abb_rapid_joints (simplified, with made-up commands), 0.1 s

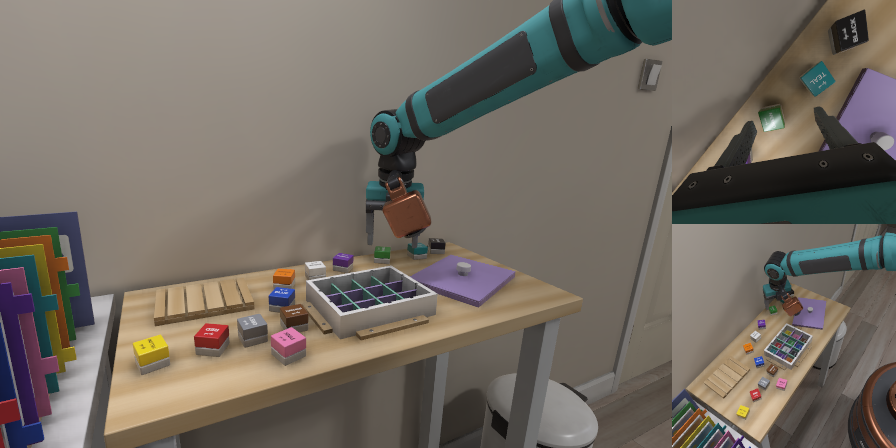R joints 0 14 99 -6 61 -134, 798 -24 50, 10 -10 -99, -69 -72 0, 81. Camera 234 505 294, 80 -54 -27, -56 -83 1
MoveAbsJ [0.2,14.2,98.6,-6.2,61.4,-133.6], v10, fine, tool0;
g_MoveTo 80.9;

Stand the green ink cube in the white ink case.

MoveAbsJ [0.1,14.5,99.6,-6.3,60.1,-133.4], v80, fine, tool0;
